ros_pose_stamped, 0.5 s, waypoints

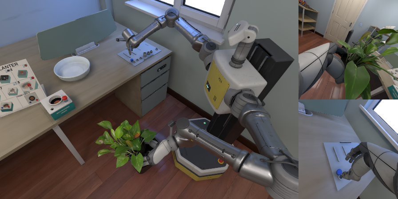R 592 -616 864, 0 0 -100, -20 -98 0, 42, tips 14 21 134, 26 80 136, 7 79 135, -11 44 71. L 619 335 981, 78 -45 -43, -50 -87 0, 71, tips 12 -8 134, 25 -100 137, 8 -92 135, -11 -47 60. Base. Camera 613 660 1681, -10 -65 -75, -99 14 1
right_pose: {position: {x: 0.5924, y: -0.6159, z: 0.8643}, orientation: {x: 0.995, y: -0.098, z: -0.002, w: 0.001}}
right_gripper: {position: 0.0421}
right_thumb: {thumb_x: 0.0138, thumb_y: 0.0214, thumb_z: 0.1343}
right_index: {index_x: 0.0255, index_y: 0.0799, index_z: 0.1356}
right_middle: {middle_x: 0.0067, middle_y: 0.0795, middle_z: 0.1353}
right_ring: {ring_x: -0.0107, ring_y: 0.0436, ring_z: 0.0713}
left_pose: {position: {x: 0.6192, y: 0.3348, z: 0.9814}, orientation: {x: 0.818, y: -0.218, z: 0.514, w: 0.137}}
left_gripper: {position: 0.0715}
left_thumb: {thumb_x: 0.0117, thumb_y: -0.0083, thumb_z: 0.1337}
left_index: {index_x: 0.0249, index_y: -0.0998, index_z: 0.1373}
left_middle: {middle_x: 0.0076, middle_y: -0.0921, middle_z: 0.1351}
left_ring: {ring_x: -0.0107, ring_y: -0.0470, ring_z: 0.0602}
base: {forward: 0.0000, left: 0.0000, turn_left: 0.000}

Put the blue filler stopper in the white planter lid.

right_pose: {position: {x: 0.5861, y: -0.6154, z: 0.8478}, orientation: {x: 0.994, y: -0.106, z: -0.003, w: 0.000}}
right_gripper: {position: 0.0420}
right_thumb: {thumb_x: 0.0137, thumb_y: 0.0210, thumb_z: 0.1339}
right_index: {index_x: 0.0262, index_y: 0.0804, index_z: 0.1354}
right_middle: {middle_x: 0.0066, middle_y: 0.0787, middle_z: 0.1359}
right_ring: {ring_x: -0.0108, ring_y: 0.0437, ring_z: 0.0706}
left_pose: {position: {x: 0.6189, y: 0.3346, z: 0.9821}, orientation: {x: 0.818, y: -0.217, z: 0.515, w: 0.138}}
left_gripper: {position: 0.0560}
left_thumb: {thumb_x: 0.0057, thumb_y: -0.0243, thumb_z: 0.1318}
left_middle: {middle_x: 0.0081, middle_y: -0.0781, middle_z: 0.1332}
